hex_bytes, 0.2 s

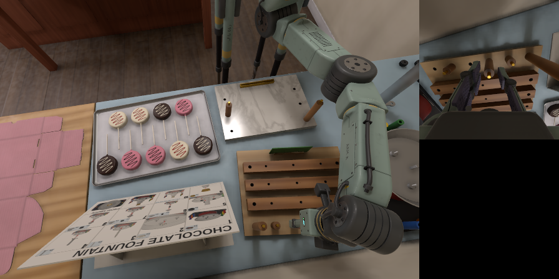R 225 595 6, 0 100 0, -99 0 11, 36. Base. Camera 694, -3 92 40, 100 4 0

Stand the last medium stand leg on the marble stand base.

7FC8028ED800800800B3E800800800
